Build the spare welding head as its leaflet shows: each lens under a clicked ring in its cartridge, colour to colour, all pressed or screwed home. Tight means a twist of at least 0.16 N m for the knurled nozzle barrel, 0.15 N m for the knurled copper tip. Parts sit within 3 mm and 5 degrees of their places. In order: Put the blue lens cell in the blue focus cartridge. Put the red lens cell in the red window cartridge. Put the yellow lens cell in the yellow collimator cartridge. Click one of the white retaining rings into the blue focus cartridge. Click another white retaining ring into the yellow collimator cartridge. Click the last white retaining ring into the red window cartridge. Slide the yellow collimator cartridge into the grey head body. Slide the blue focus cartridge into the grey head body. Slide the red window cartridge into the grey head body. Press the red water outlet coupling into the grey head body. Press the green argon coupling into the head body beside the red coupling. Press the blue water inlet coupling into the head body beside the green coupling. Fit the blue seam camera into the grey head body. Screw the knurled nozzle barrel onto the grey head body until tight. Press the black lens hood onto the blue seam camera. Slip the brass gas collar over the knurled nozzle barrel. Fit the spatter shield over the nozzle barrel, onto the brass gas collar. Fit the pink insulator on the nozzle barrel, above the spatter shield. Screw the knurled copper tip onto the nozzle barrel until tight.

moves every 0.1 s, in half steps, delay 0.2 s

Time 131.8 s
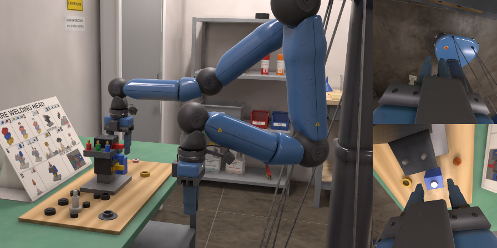C512 R442611637499600501405499532055e522543629 L505610504501600500525500597017e579572521

hold
L500500500
R500510500
R502532500500502498500
R502544500
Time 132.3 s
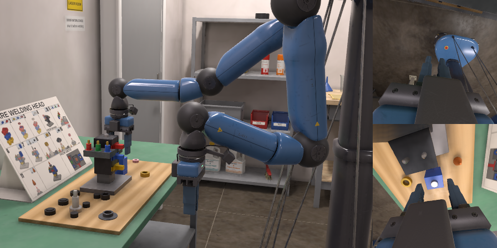C512 R443612637499600501405499532055e522543629 L505609504501600500525500597017e579572521

R502536500
R502522500
R500512500
R500508500
hold
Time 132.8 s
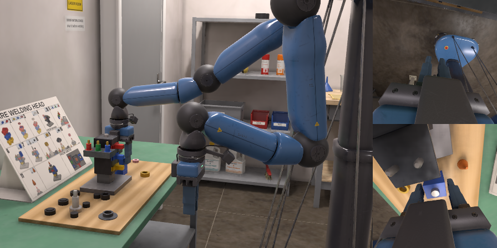C512 R443621637500600500405500533055e520541629 L504609504501600500525500597017e579572521

hold
R500500500500500500460
R500500500500500500460
R500498500500500500460
hold
R500500500500500500460
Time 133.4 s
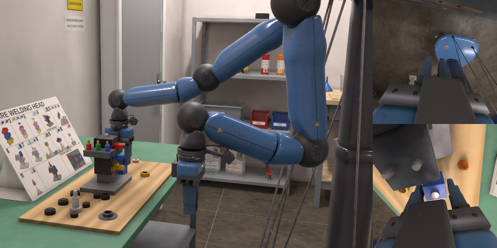C512 R443621637500600500405500533051e519540629 L504609504501600500525500597017e579572521

R500500500500500500490
R500500500500500500490
R500500500500500500490
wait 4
R500492500
R500482500
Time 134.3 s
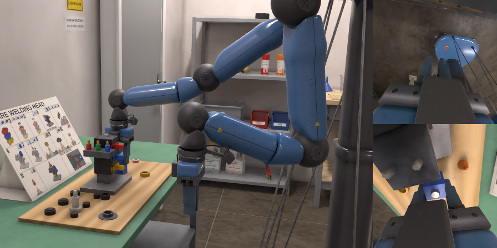C512 R443621637500600500405500533043e519540629 L505609504501600500525500597017e579572521

R500460500
R500438498
R500416492500498500500
R500404485
R498402476500496500500
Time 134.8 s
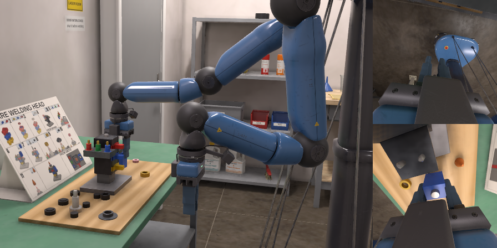C512 R443611637500600500405500532043e522544628 L504609504501600500525500597017e579572521

R495406462500492500500
R490422443500492498500
R488442429500492498500
R491478440500492500500
R495506462
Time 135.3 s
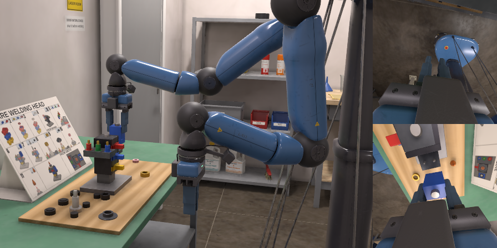C512 R441587626500600500404500527043e520541623 L505609504501600500525500597017e579572521

R499512482
hold
hold
hold
R500504500
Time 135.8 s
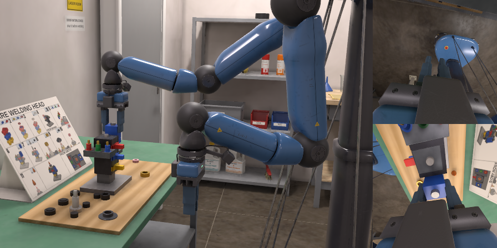C512 R440587619500600500403500524043e519541620 L504609504501600500525500597017e579572521

R498510500
R498512500
R500512500
R502512500
R502510500
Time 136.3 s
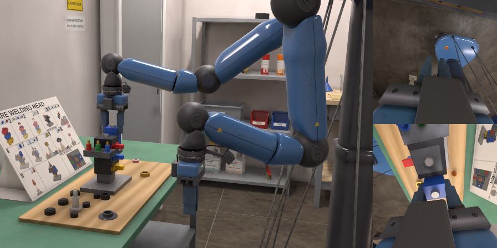C512 R440589619500600500403500524043e519541620 L504609504501600500525500597017e579572521

R500504500
hold
hold
hold
R500504500
R500508500
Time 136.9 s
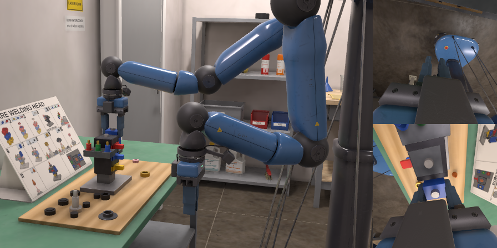C512 R440591619500600500403500524043e520541620 L504609504501600500525500597017e579572521

R500508500
R500506500500498500510
hold
R500502500500500500500
hold
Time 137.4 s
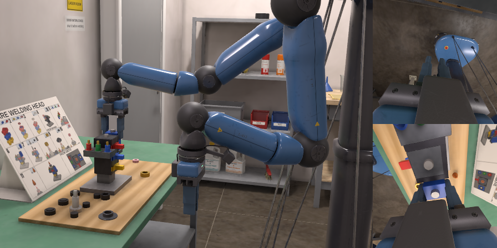C512 R440593619500600500403500524043e520541620 L505609504501600500525500597017e579572521

hold
hold
hold
R503466503
R502434510500504500500
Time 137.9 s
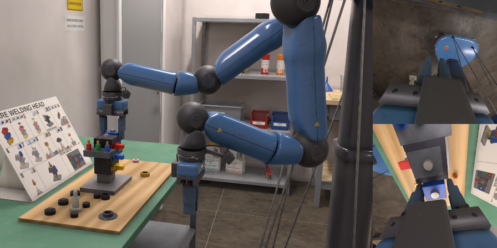C512 R440593619500600500403500524053e520541620 L504609504501600500525500597017e579572521

R507420529500512500500
R515424552499520502500
R529456573499530511500
R546494585501540518500 L497498503500498500528
R568518573499544521500 L475498517500488500500
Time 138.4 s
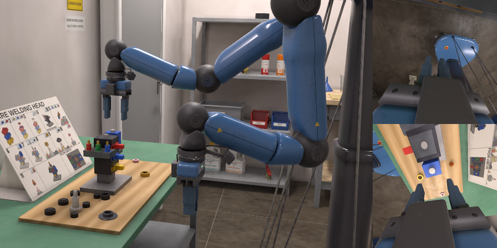C512 R443576630496600500408496538053e522543626 L504610504501600500525500597017e579572521

R586528554499542519500 L452500529500474500500
R596534537498542515500 L427500539500462502500
R600536526497540511500 L413500547500456502500
R601538524495538505500 L408500550500454500500
R601538526494540501500 L408500550500454500500
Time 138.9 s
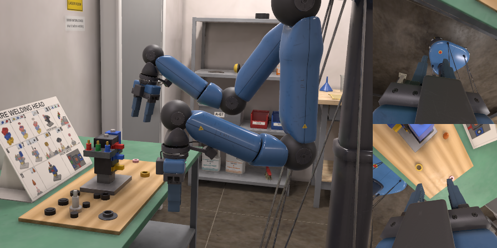C512 R467583644479598503432483571053e548563629 L490609513500600500498500600046e566574518

R604538527494540500500 L406498553500454500500
R604538527495540497500 L408498552500452502500
R606538527495540495500 L408498550500452502500
R607538524494538493500 L408500550500454502500
R605536523494538491500 L408500550500454502500
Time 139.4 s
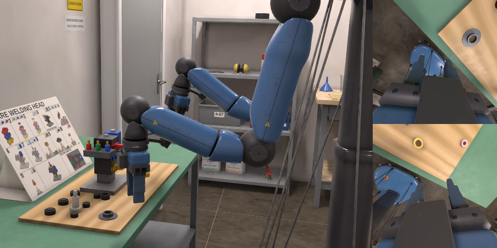C512 R495593651481598506463488592053e574572627 L464610527501600500455501589045e541571520

R605536523493540489500 L408498550502452501500
R605538525493540487500 L408498550502452501500
R607538524493540487500 L408500552500454502500
R607536524493540487500 L408500550500454502500
R603534523493538487500 L411500547500456502500
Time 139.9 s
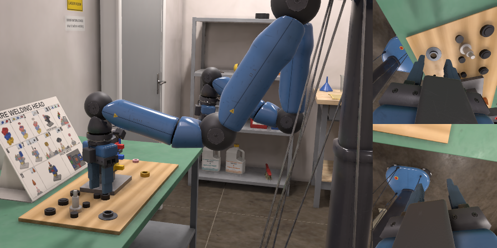C512 R525603657492600504499496600053e595574619 L439610542501600500420500561045e516561526

R585528518495530489500 L435508535500466502500
R563522513496524493500 L458518523500478502500
R535512508 L480516509
hold
hold
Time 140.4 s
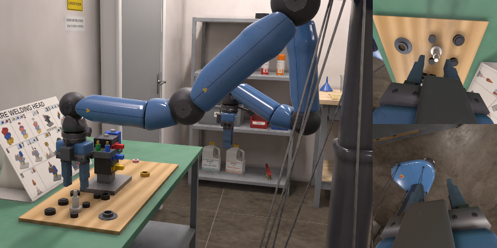C512 R545609661499600499525501597053e602572610 L423613551500600500407500537045e501548532

hold
hold
hold
L500532500
L500562500
L500566500
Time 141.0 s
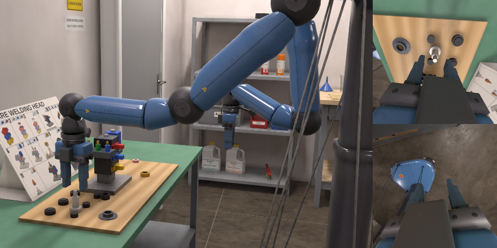C512 R545609662500600500524500597053e602572610 L423613550500600500407500537045e501548532

L498552500
R500500500500502500500 L500538500
L500524500
L502516500
L500508500
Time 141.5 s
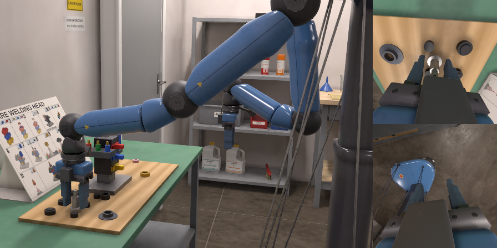C512 R545610662500600500525500597053e602572610 L423628550500600500407500537045e497544533

L500504500
hold
hold
L500498500500498500460
L500498500500498500460
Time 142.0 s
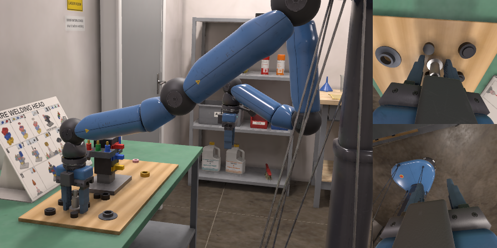C512 R545610661500600500525500597053e602572610 L423630550500600500407500537045e496543533

L500500500500500500460
hold
hold
L502498500500500500464
hold
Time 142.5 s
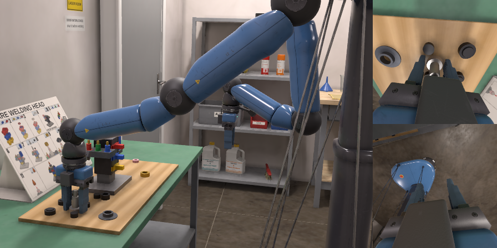C512 R545610662500600500525500597053e602572610 L423630551500600500407500537035e496542533

hold
hold
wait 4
L500498502
hold
hold
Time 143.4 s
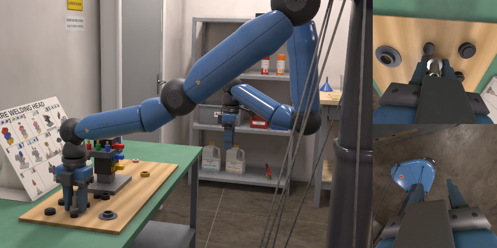C512 R545610661500600500525500597053e602572610 L423630551500600500407500537035e496543533

L500500500
hold
L500498500
L500490500
L502482501500498500500
L505464513500490500500
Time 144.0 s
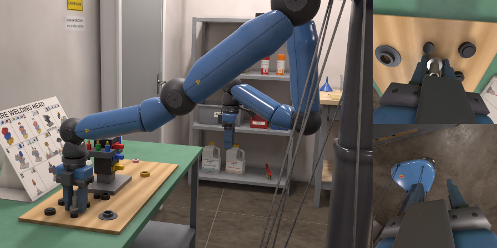C512 R545610662500600500525500597053e602572610 L423630551500600500407500537035e497543533

L507446529500480500500
L510428541500470498500
L512416548500462498500
L513412552500460500500
L513410552500460500500
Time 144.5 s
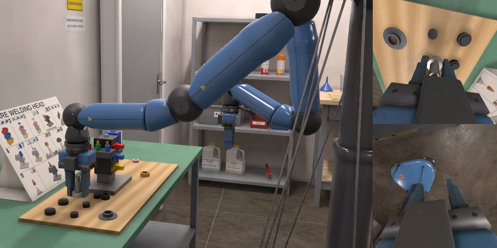C512 R545610661500600500525500597053e602572610 L425616557500600500402500519035e502548536

L513410552500460498500
L514412554500460498500
L514418563500460500500
L516428572500458500500
L519444584500456498500
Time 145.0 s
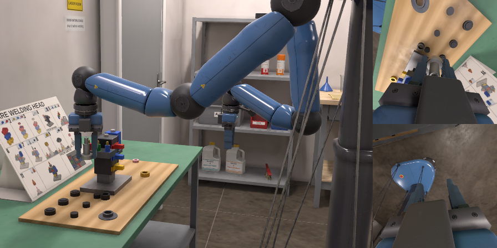C512 R545610661500600500525500597053e602572610 L429591573499600500402499481035e502545543

L523462591500456500500
L525480597500458500500
L522494595502462500500
L518510572502472500500
L511520545500482502500
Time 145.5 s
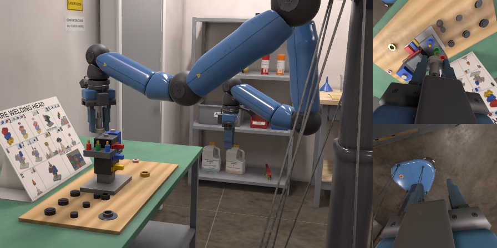C512 R545610662500600500525500597053e602572610 L435580597500600499418500443035e501537557

L505514519
L501504504502498500500
hold
hold
L500502498
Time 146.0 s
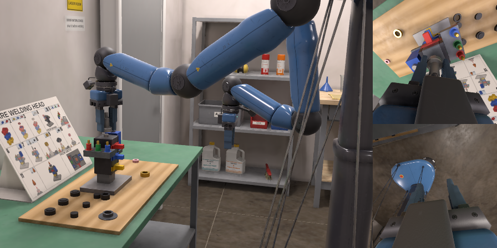C512 R545610662500600500525500597053e602572610 L437583606500600500425500434035e502536560

L500508498
L500512498498500500500
L502512500
L502510500
L500510500
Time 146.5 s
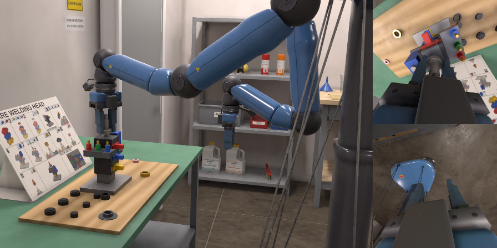C512 R545610662500600500525500597053e602572610 L437585605500600500425500434035e502536560

L500506500
hold
hold
L500502500500546500500
L500502500500592500500
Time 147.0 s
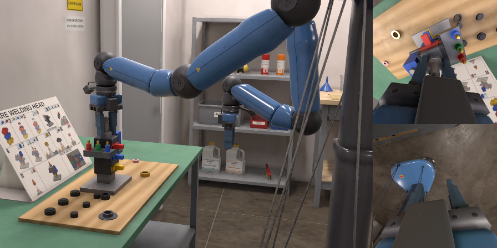C512 R545610661500600500525500597053e602572610 L437587605500600499425500434035e502536560

L500500500500608500500
L500500500500608500500
L500500502500608500500
L502500501500608498500
L502500501500608498500
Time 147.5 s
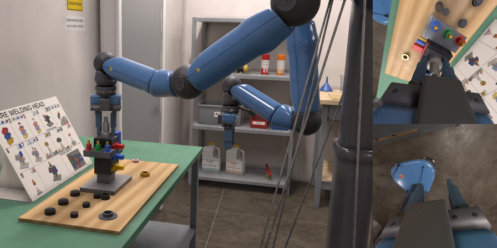C512 R545610661500600500525500597053e602572610 L437587605499600500401500514035e502536560

L502500501500608498500
L502500500500610498500
L504500499500610498500
L504500499500608498500
L504500499500608498500
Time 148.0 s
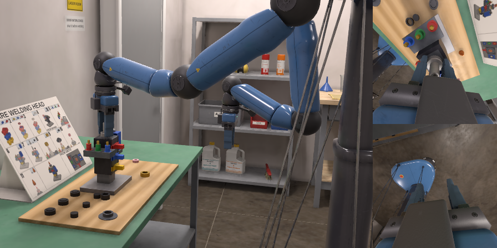C512 R545610662500600500525500597053e602572610 L436587605499600500462500592035e502536560

L504500499500608498500
L504500499498608499500
L503500497498608499500
L503500497498610499500
L503500497498608500500
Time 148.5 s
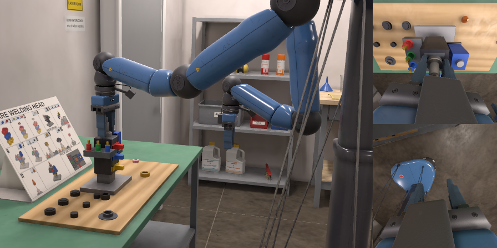C512 R545610662500600500525500597053e602572610 L436587606500600500560500580035e502536560

L503500495500608500500
L503500495500608500500
L503500495498608500500
L501500496498608500500
L501500496498608500500
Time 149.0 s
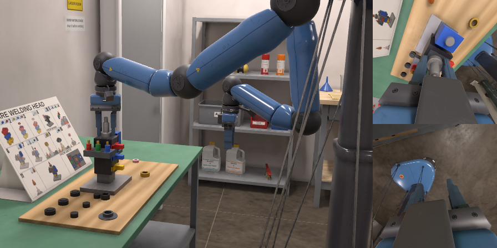C512 R545610662500600500525500597053e602572610 L437587606500600500599500489035e502536560

L501500496500608500500
L499500496500608500500
L499500496500608500500
L499500496500608500500
L499500496500608500500
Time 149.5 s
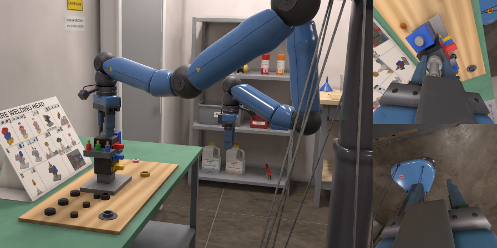C512 R545610662500600500525500597053e602572610 L437587606500600500541500409035e502536560

L500500498500600500500
L500500498500562500500
L498500499500522500500
hold
hold
